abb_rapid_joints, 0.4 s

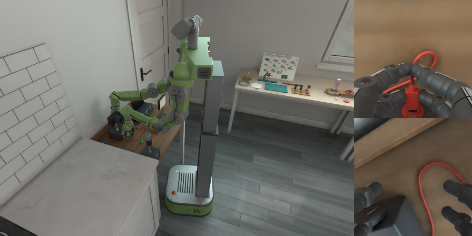R joints -7 32 23 32 156 98 -72, 646 -99 52, 7 11 -99, -65 -75 -13, 73, tips 18 -45 147, 18 45 146, -18 45 146, -18 -45 147. L joints -22 4 24 72 141 116 54, 510 28 37, 11 -3 -99, 34 94 1, 0, tips 18 3 147, 18 -6 147, -18 -14 146, -18 13 146. Torso joints 779. Base. Camera 12 1192 1111, 8 -80 -60, -100 -9 0
T_ROB_R: MoveAbsJ [-7.4,31.9,23.4,31.5,155.8,98.3,-72.3], vmax, fine, tool0;
T_ROB_R: g_MoveTo 73.4;
T_ROB_R: Set_thumb [18.4,-44.8,146.7];
T_ROB_R: Set_index [18.4,44.6,146.5];
T_ROB_R: Set_middle [-18.4,44.6,146.5];
T_ROB_R: Set_ring [-18.4,-45.4,146.7];
T_ROB_L: MoveAbsJ [-22.0,4.5,24.2,72.1,140.7,115.6,53.7], vmax, fine, tool0;
T_ROB_L: g_MoveTo 0.0;
T_ROB_L: Set_thumb [17.9,2.8,146.8];
T_ROB_L: Set_index [18.4,-6.4,147.2];
T_ROB_L: Set_middle [-18.4,-14.1,145.7];
T_ROB_L: Set_ring [-18.4,13.1,145.6];
Set_torso [778.6];
Set_base [0.0,0.0,0.0];

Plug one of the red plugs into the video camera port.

T_ROB_R: MoveAbsJ [-7.5,31.3,23.6,31.8,155.7,98.4,-72.2], vmax, fine, tool0;
T_ROB_R: Set_thumb [18.4,-44.1,146.7];
T_ROB_R: Set_index [18.4,44.8,146.5];
T_ROB_R: Set_middle [-18.4,44.8,146.5];
T_ROB_R: Set_ring [-18.4,-45.0,146.7];
T_ROB_L: MoveAbsJ [-21.9,6.0,23.7,70.8,141.0,115.1,53.9], vmax, fine, tool0;
T_ROB_L: Set_thumb [19.0,-27.7,125.2];
T_ROB_L: Set_index [18.4,36.6,114.3];
T_ROB_L: Set_middle [-18.4,25.6,119.9];
T_ROB_L: Set_ring [-18.4,-25.8,119.7];
Set_base [0.0,0.1,0.0];
